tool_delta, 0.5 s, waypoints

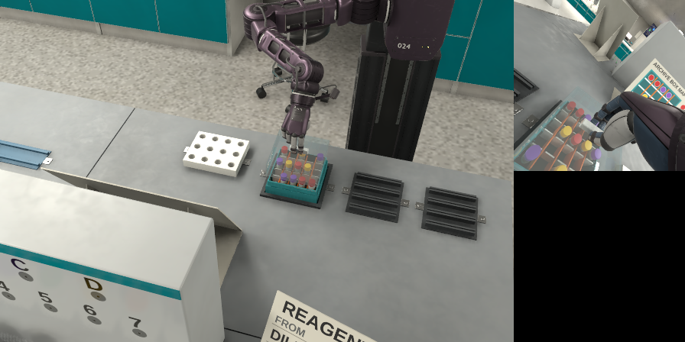R 107 1028 1083, 0 100 -3, -32 -3 -95, 7, tips 12 28 104, 20 47 106, 5 49 105, -9 35 47, -18 35 43. Base. Camera 1158, 0 72 70, 100 1 0

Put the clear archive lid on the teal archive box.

R500500513499500501493t502514495i499492497m500495498r500500500l500500500 B500500500
